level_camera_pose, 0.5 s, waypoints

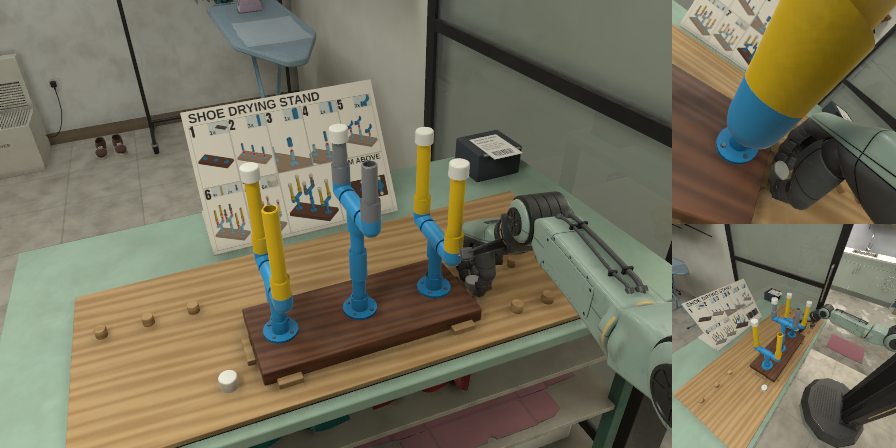R 215 662 796, -2 100 8, -18 -9 98, 24, tips 19 34 148, 31 77 150, 8 77 150, -13 49 80. Base. Camera 695, -3 55 83, 100 6 0
R554665449498600508482491598024t500500500i500500500m500500500r500500500 B500500500

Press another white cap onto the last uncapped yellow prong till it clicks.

R554661449499600509482491598003t503520495i498487496m500491496r500500494
